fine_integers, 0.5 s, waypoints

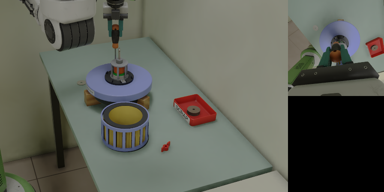R 292 531 280, -2 5 -100, 95 32 0, 30. Base. Camera 760 -981 998, -18 82 -54, 97 24 3
29242,53110,27955,-18075,-25186,-434,3050,0,0,0

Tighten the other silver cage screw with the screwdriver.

29173,53087,28446,-12553,-28302,-297,2128,25,-4,-1
